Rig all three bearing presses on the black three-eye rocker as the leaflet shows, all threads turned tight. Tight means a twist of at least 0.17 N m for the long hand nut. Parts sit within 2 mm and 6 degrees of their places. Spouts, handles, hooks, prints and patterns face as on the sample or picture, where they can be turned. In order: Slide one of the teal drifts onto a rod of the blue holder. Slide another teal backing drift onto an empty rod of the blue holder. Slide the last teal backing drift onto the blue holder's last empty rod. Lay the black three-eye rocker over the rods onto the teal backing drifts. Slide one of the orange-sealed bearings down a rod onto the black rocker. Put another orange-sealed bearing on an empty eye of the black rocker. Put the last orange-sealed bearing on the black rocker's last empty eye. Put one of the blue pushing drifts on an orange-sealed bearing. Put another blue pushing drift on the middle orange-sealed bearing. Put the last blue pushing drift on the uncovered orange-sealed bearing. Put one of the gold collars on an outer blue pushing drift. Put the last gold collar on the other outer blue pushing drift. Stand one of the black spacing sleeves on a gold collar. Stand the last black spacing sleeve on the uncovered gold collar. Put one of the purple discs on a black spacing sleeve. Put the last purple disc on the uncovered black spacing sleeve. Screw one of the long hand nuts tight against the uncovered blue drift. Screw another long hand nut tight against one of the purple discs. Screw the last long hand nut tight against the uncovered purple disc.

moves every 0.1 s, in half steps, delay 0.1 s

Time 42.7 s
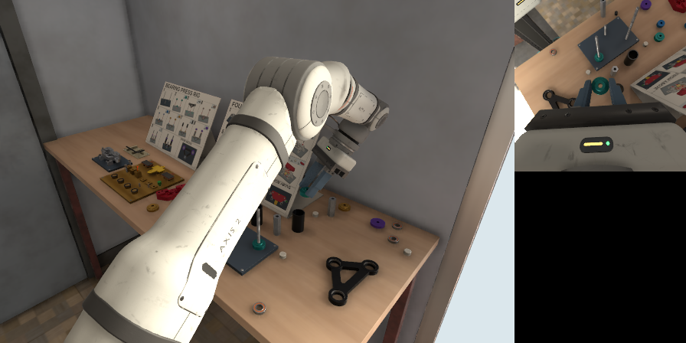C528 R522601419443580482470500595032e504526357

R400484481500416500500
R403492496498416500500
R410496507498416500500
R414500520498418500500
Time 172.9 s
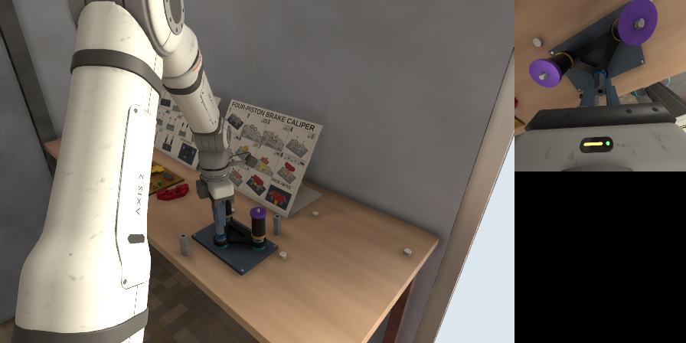C528 R472621414500600499532499405018e463500347

R502502502500622500500
R502502502500620500500
R502502500500620500500
R502502500500620500500
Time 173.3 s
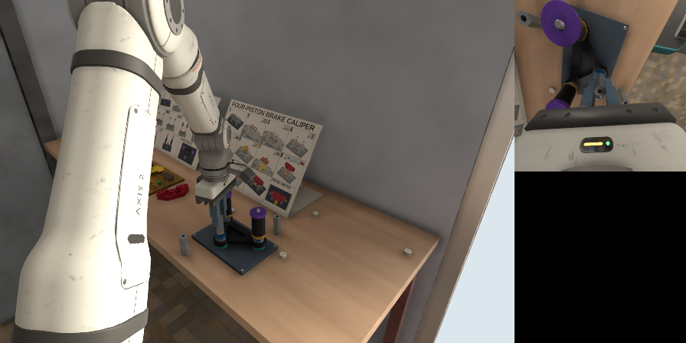C528 R472621414500600499450499413018e463500347

R502502500500622500500
R502502500500622500500
R502502500500620500500
R502502500500620500500
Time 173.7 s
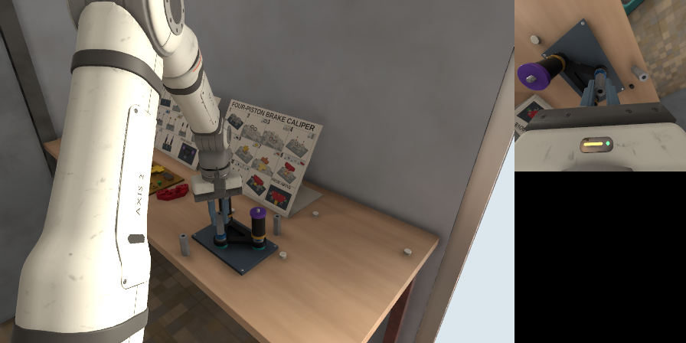C528 R472621414500600499402500479018e463500347

R502502500500620500500
R502502500500622500500
R502502500500622500500
R502502500500620500500
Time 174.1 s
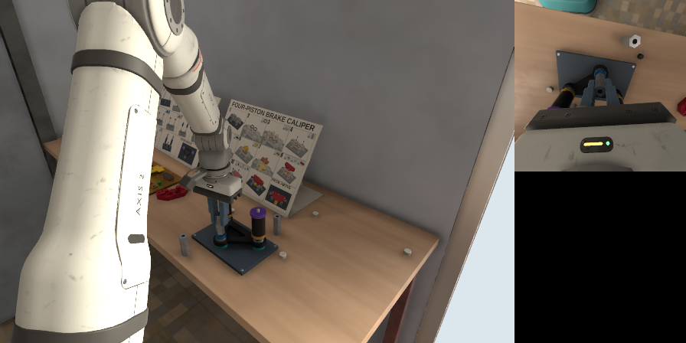C528 R472621414500600499419500559018e463500347

R502500500500620500500
R502500500500620500500
R502500500500622500500
R502500500500622500500
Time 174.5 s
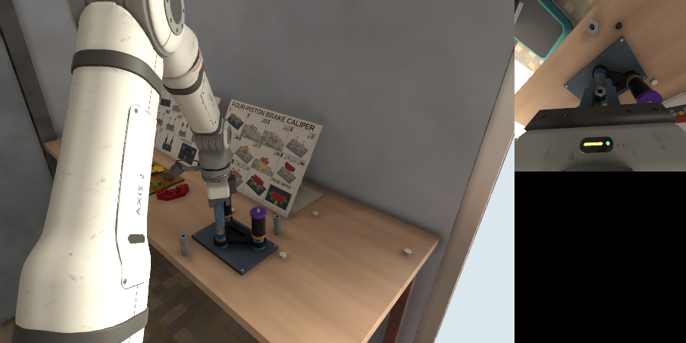C528 R472621414500600499490501599018e463500347

R502500500500620500500
R502500500500620500500
R500500500500620500500
R500500500500622500500
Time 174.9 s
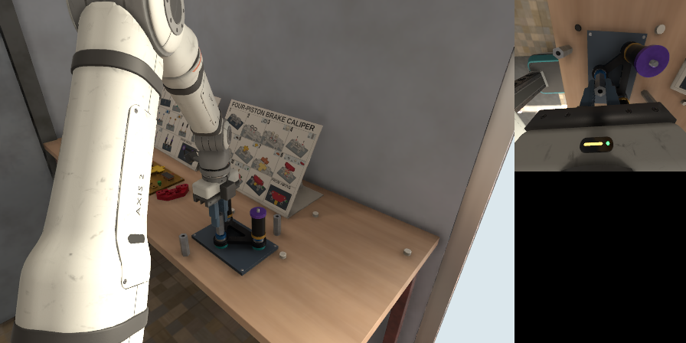C528 R472621414500600499568501574018e463500347

R500500500500614500500
R500500500500572500500
R500500500500530500500
hold
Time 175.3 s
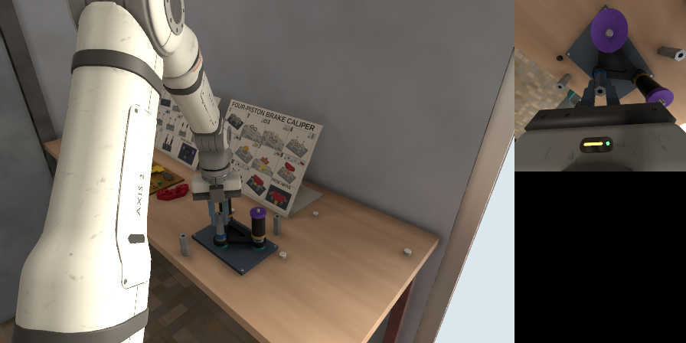C528 R472621414500600499599500510018e463500347

hold
R500500500500498500510
R500500500500498500509
hold
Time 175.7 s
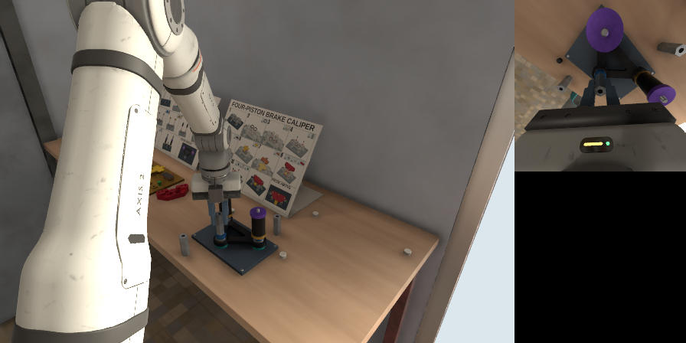C528 R472621414500600499600500507018e463500347

hold
R500500500500492500500
R500500500500452500500
R500500500500408500500
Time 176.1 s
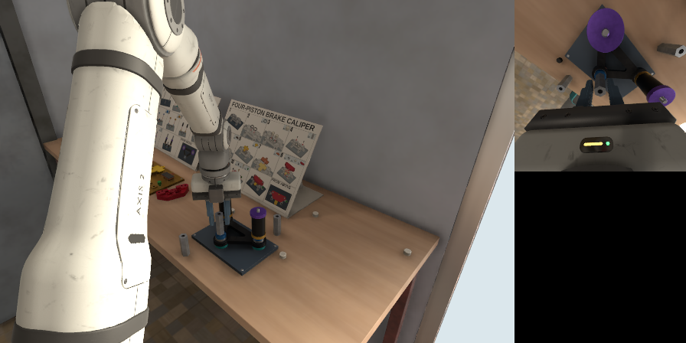C528 R472621414500600499600500510027e463500347

R500500500500382500500
R500500500500376500500
R500500500500376500500
R500498500500376500500
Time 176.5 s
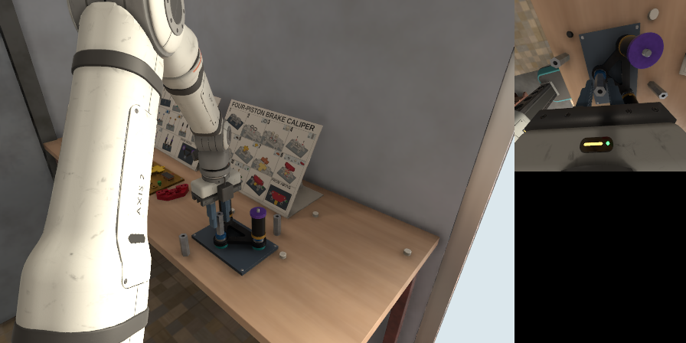C528 R472621414500600499567500574027e463500347

R500498498500376500500
R500500498500376500500
R502500500500378500500
R502500500500378500500
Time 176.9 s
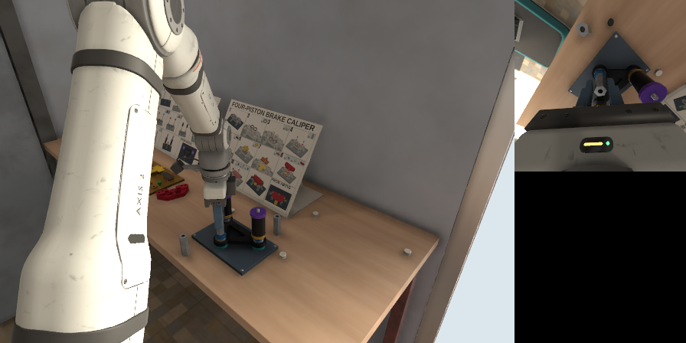C528 R472621414500600499486501599027e463500347

R500500500500376500500
R500500500500376500500
R500500500500376500500
R500500500500376500500
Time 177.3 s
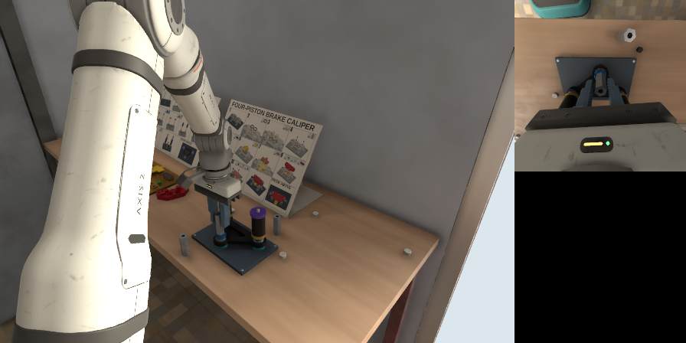C528 R472621414500600500416500554027e463500347

R500500500500376500500
R500498500500376500500
R500498500500376500500
R500500500500376498500
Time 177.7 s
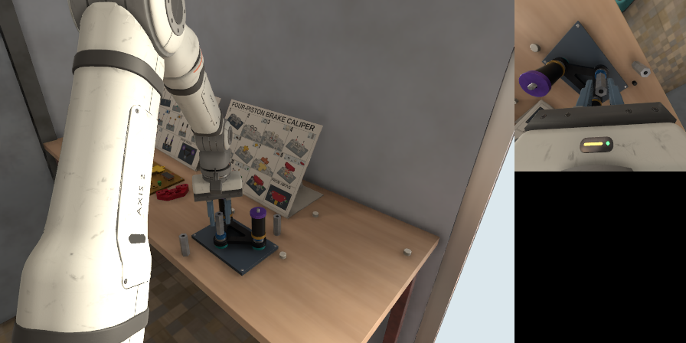C528 R472621414500600499405499470027e463500347

R500500500500378498500
R498500500500378500500
R500498500500376500500
R500500500500376500500
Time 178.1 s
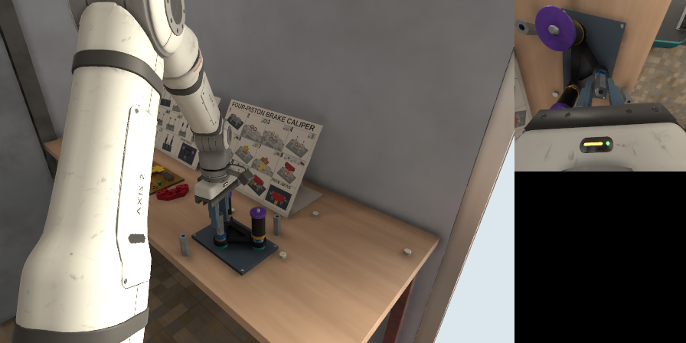C528 R472621414500600499462499408027e463500347

R500500500500376500500
R500500500500384500488
R500498500500424500500
hold
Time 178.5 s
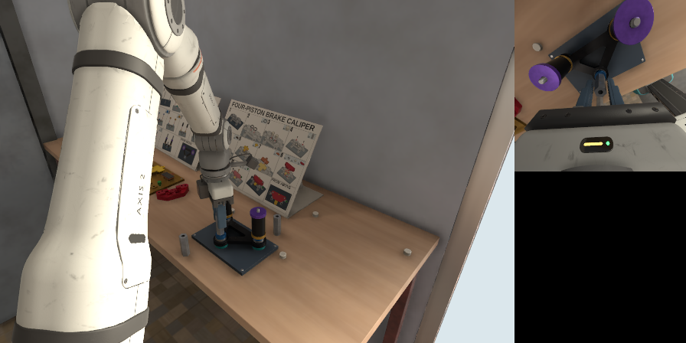C528 R472621414500600499545499411027e463500347

hold
R500500500502508500500
R500500500502548500500
R500500500500594500500
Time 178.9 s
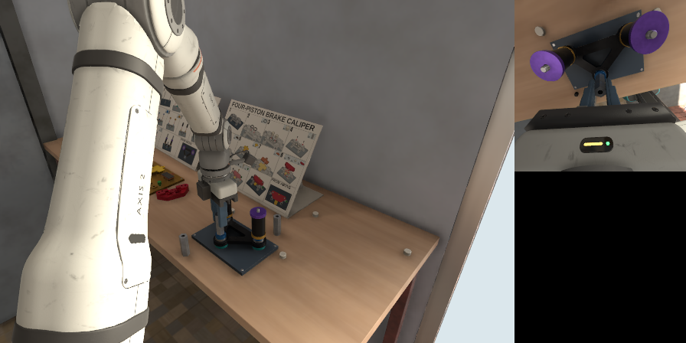C528 R472621414500600499555499417018e463500347

R500500500500618500500
R500500500500622500500
R500500500500624500500
R500500502500624500500
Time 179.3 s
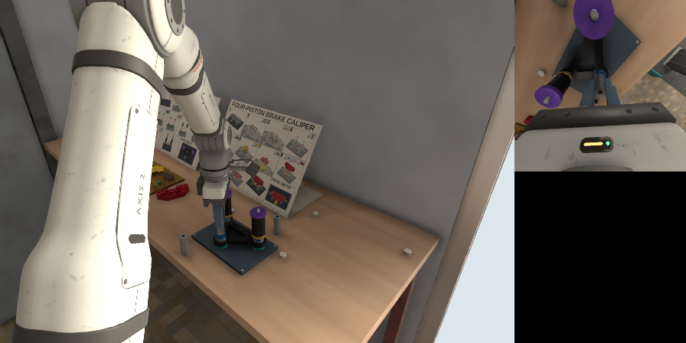C528 R472621414500600499485499401018e463500347

R500500502500624500500
R500500502500624500500
R500500502500624500500
R502500502500624500500
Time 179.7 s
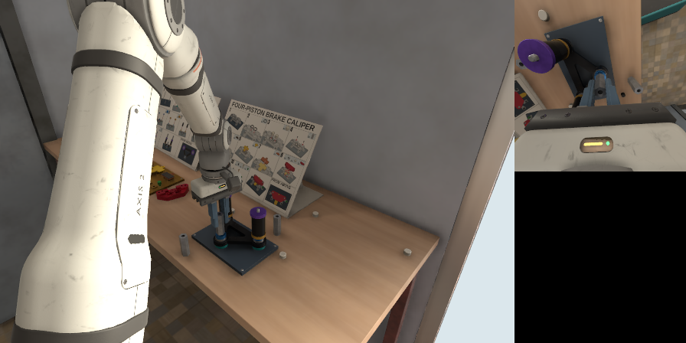C528 R472621414500600499414499448018e463500347

R502500502500624500500
R502498502500624500500
R502498502500624500500
R504498503500624500500
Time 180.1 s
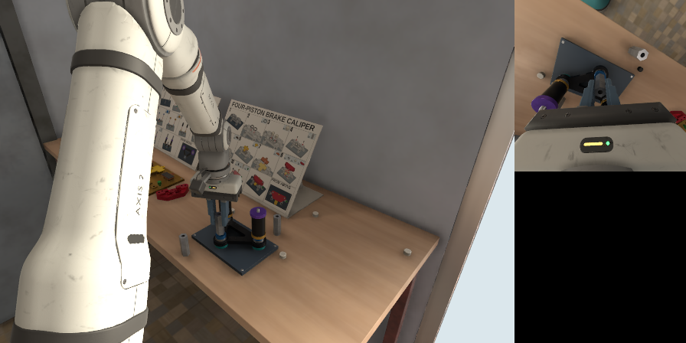C528 R472621414500600499405500533018e463500347

R504498503500624500500
R504498503500624500500
R504498501500624500500
R504498501500624500500
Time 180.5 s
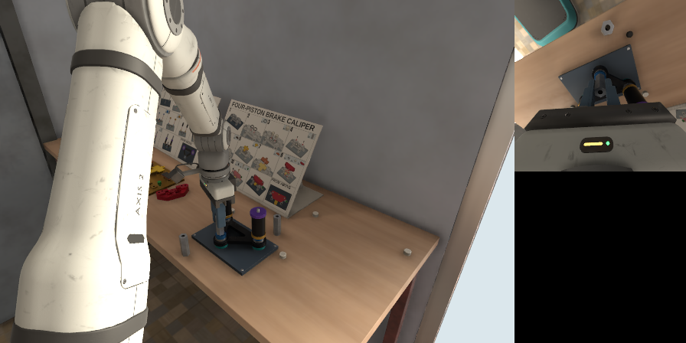C528 R472621414500600499454501589018e463500347

R504498501500622500500
R504498501500622500500
R504498499500624500500
R504498499500624500500
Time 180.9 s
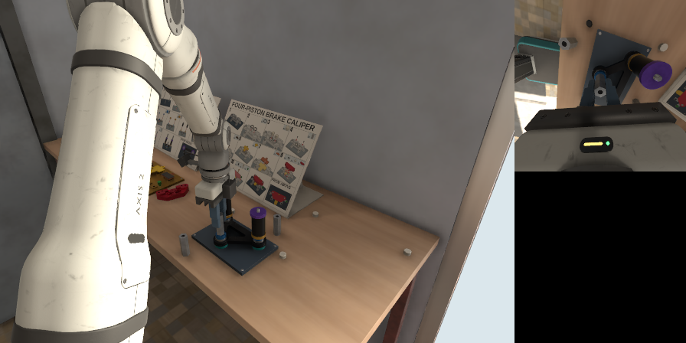C528 R472621414500600499548501588018e463500347

R502498498500624500500
R502498498500616500500
R502498498500576500500
hold
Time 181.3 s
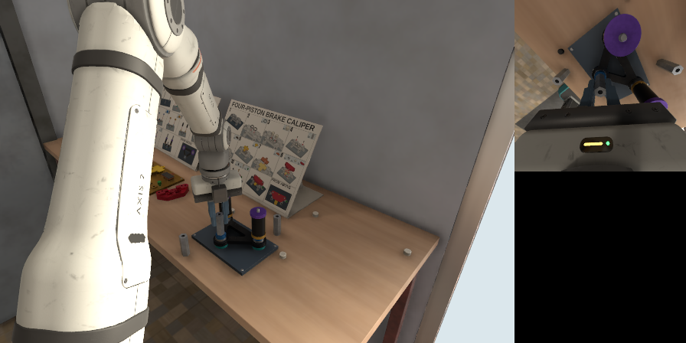C528 R472621414500600499598500521018e463500347

R502498498500506500500
hold
hold
R502498498500498500510
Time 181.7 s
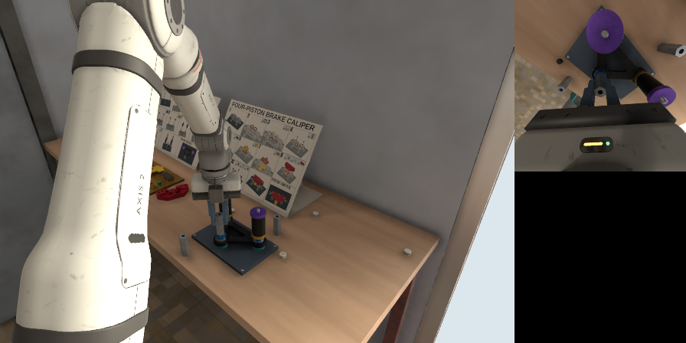C528 R472621414500600499600500507018e463500347

R500498498500498500508
hold
R500498498
R500500500500492500500
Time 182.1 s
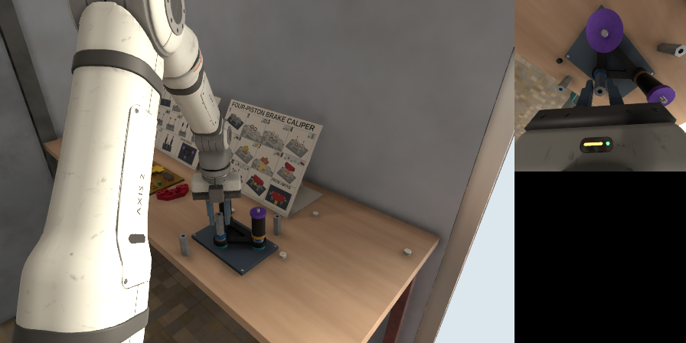C528 R472621414500600499600500507026e463500347

R500500500500452500500
R500500500500406500500
R500500498500382500500
R500500498500378500500
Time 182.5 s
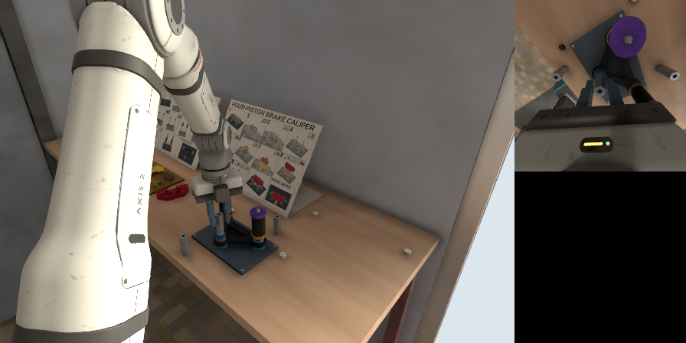C528 R472621414500600499587500548026e463500347

R500498500500376500500
R500498500500376500500
R500500500500376500500
R500500500500376500500
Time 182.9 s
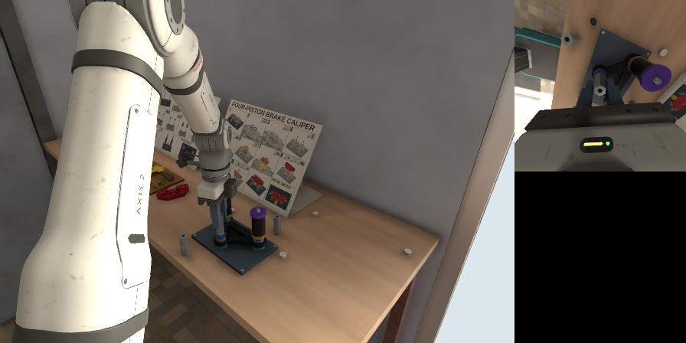C528 R472621414500600499520501598026e463500347

R500500500500376500500
R500500500500376500500
R500500500500376500500
R500500500500376500500
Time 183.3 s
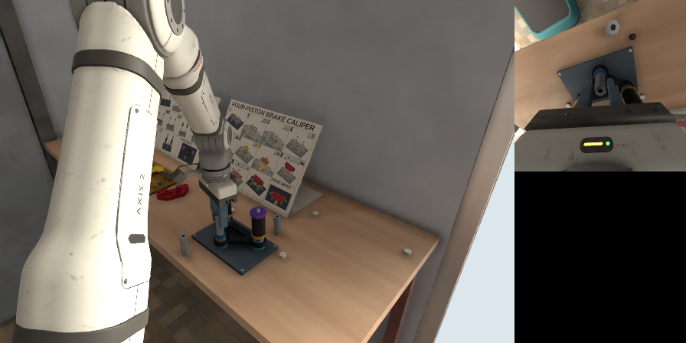C528 R472621414500600499437500578026e463500347

R500500500500376500500
R500498500500376500500
R500498500500378500500
R500500500500378500500
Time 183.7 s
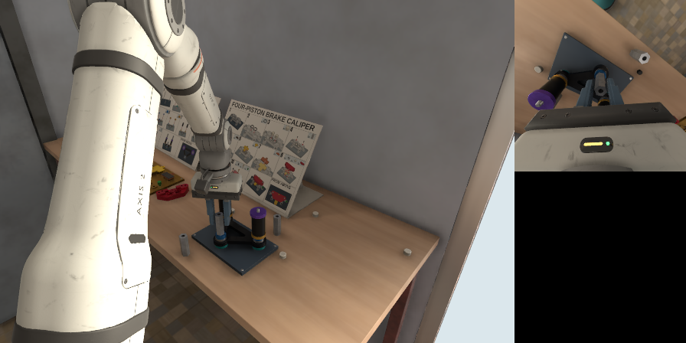C528 R472621414500600499400500502026e463500347

R500500500500376500500
R500500500500376500500
R500498500502376500500
R500500500502376500500
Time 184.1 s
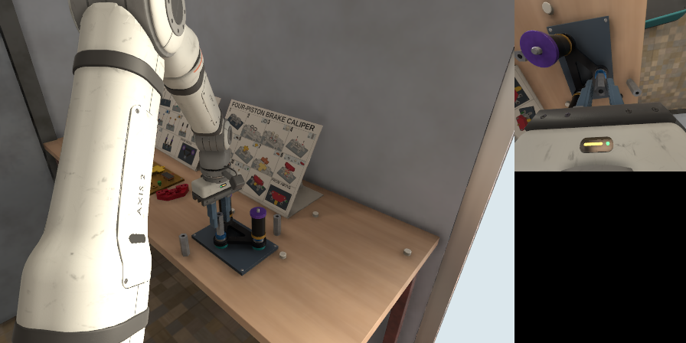C528 R472621414500600499434499425026e463500347

R500500500500376498500
R500500500500376498500
R500498500500376500500
R500498498500384500488
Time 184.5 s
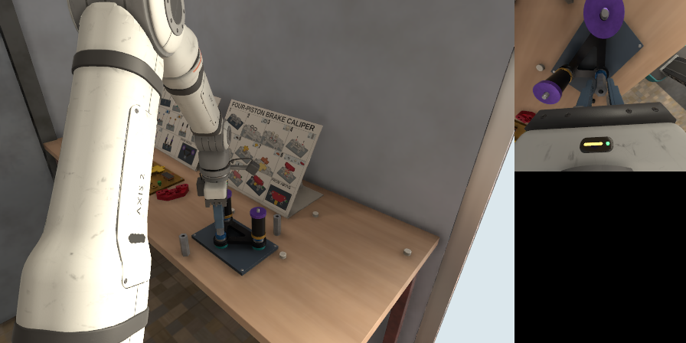C528 R472621414500600499516499401026e463500347

R500500500500426500500
R498500500500470500500
hold
R500500500500508500500
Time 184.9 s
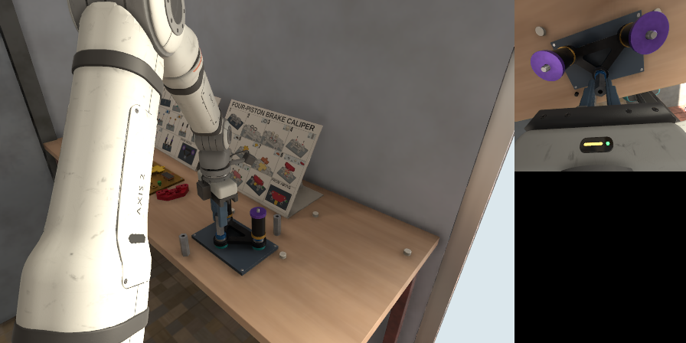C528 R472621414500600499557499418018e463500347

R500500500500548500500
R500500500500594500500
R500500500500618500500
R500500500500622500500
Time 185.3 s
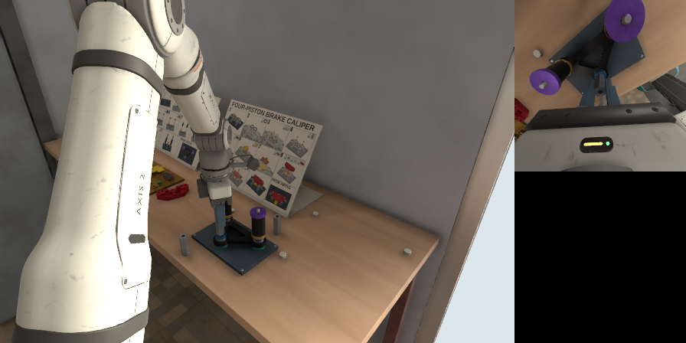C528 R472621414500600499527499404018e463500347

R500500500500624500500
R500500502500624500500
R500500502500624500500
R500500502500624500500
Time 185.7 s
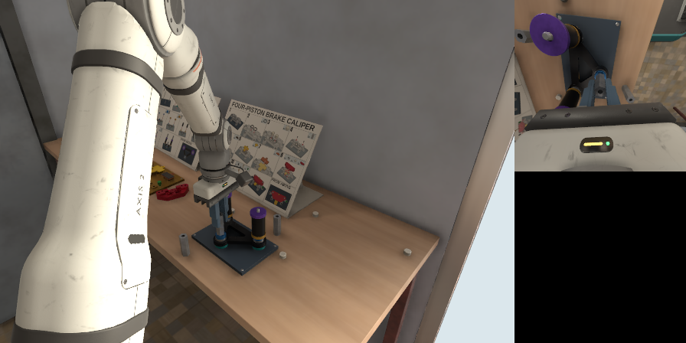C528 R472621414500600499436499423018e463500347

R500500502500624500500
R502500502500624500500
R502500502500624500500
R502500502500624500500
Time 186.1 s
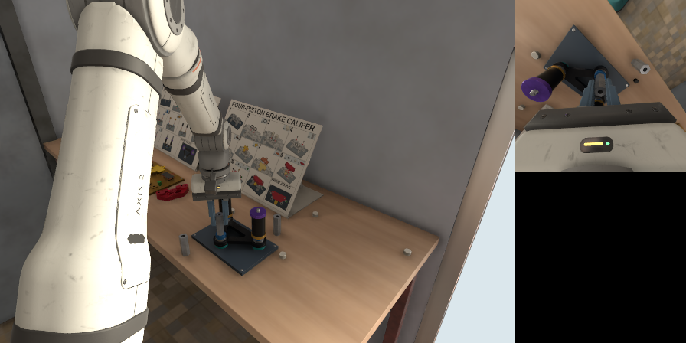C528 R472621414500600499401500489018e463500347

R504500503500624500500
R504500503500624500500
R504500503500624500500
R504500503500624500500
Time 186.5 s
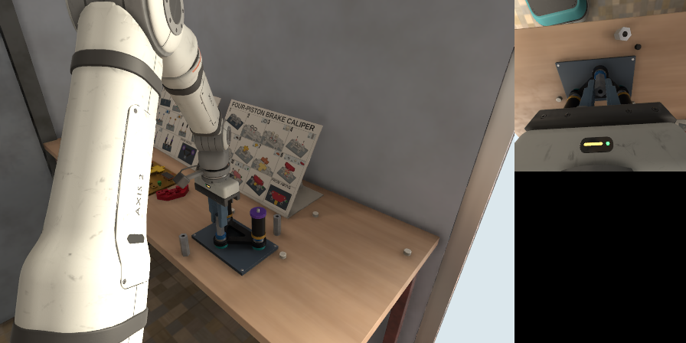C528 R472621414500600499436501577018e463500347

R504500501500624500500
R504500501500624500500
R504500501500624500500
R504500501500624500500
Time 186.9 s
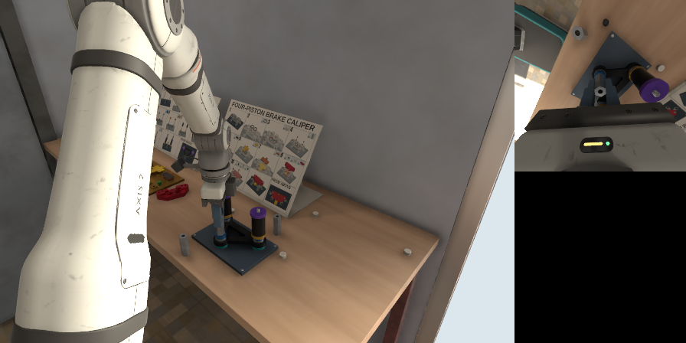C528 R471621414500600499518501598018e463500347

R504500499500622500500
R504498499500622500500
R504498499500624500500
R502498498500616500500
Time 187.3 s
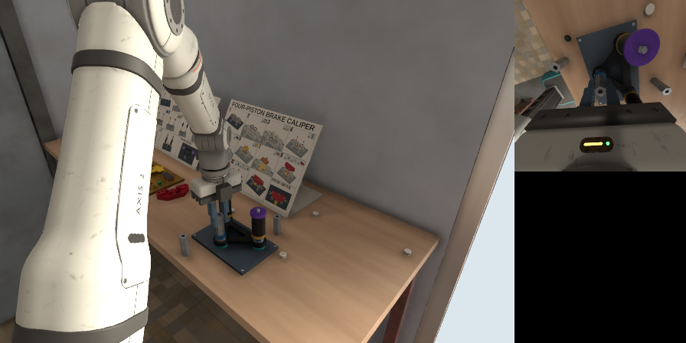C528 R472621414500600499587500550018e463500347

R502498498500576500500
hold
R502498498500506500500
hold
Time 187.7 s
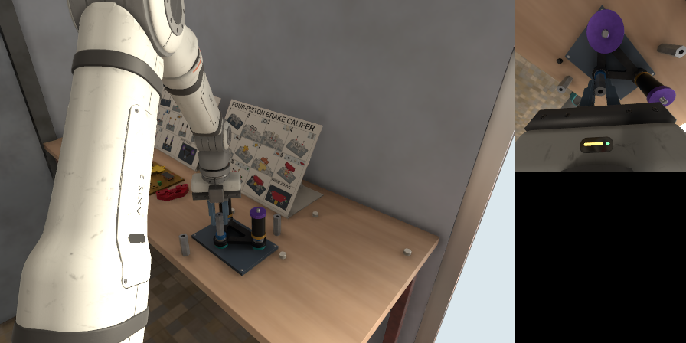C528 R472621414500600500600500508018e463500347

hold
R502498498500498500510
R502498498500498500508
hold
R500500498500500500500
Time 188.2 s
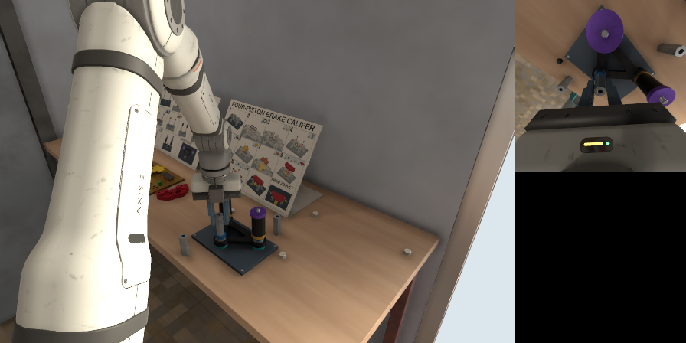C528 R472621414500600500600500508026e463500347

R498500500500492500500
R500500500500452500500
R500500500500406500500
R500500500500382500500
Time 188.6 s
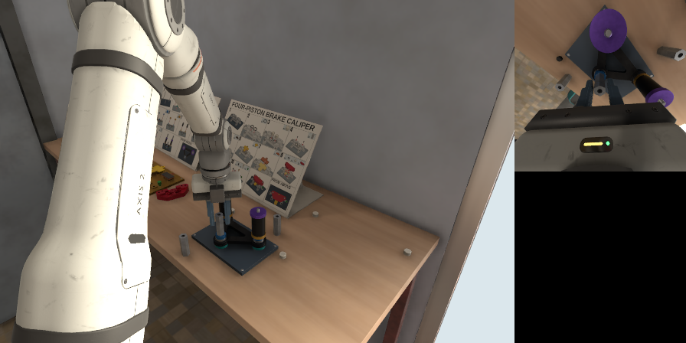C528 R472621414500600500598500520026e463500347

R500500500500378500500
R500498500500376500500
R500500498500376500500
R500500500500376500500
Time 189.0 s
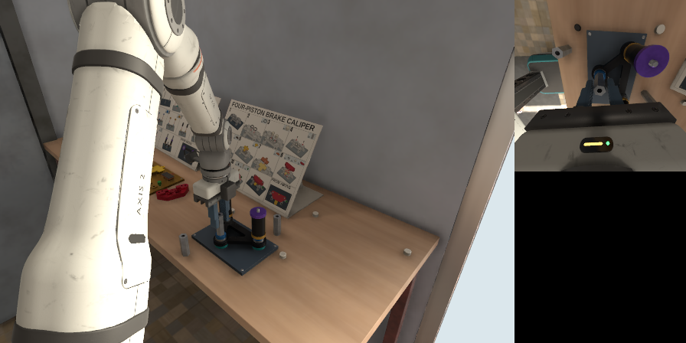C528 R472621414500600499550501587026e463500347

R500500500500376500500
R500498500500376500500
R500498498500376500500
R500500500500376500500
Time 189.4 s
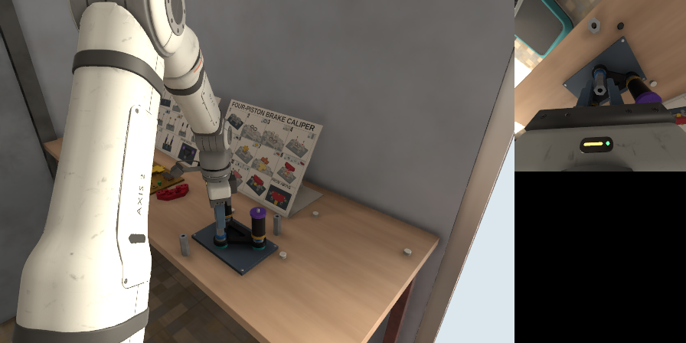C528 R472621414500600499466501594026e463500347

R500500500500376500500
R500500500500376500500
R500500500500378500500
R500500500500378500500
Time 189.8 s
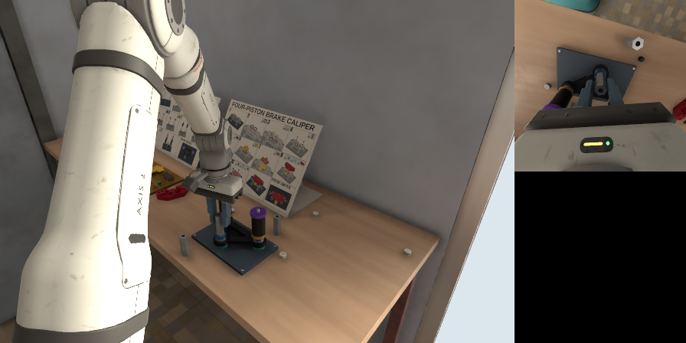C528 R472621414500600499406500534026e463500347

R500500500500376500500
R500498500500376500500
R500498500500376500500
R500500500502376500500
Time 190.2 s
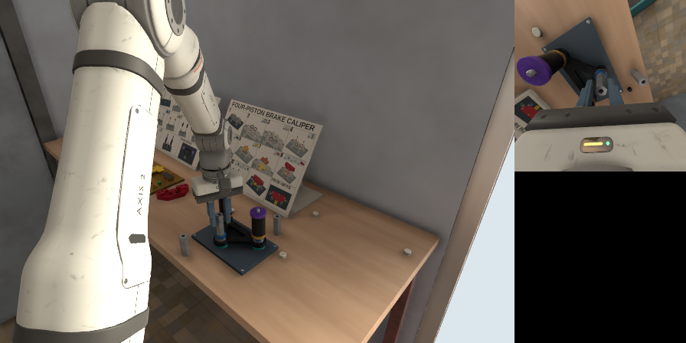C528 R472621414500600499413499450026e463500347

R500500500502376500500
R500500500500376500500
R500500500500376498500
R500500500500376500500
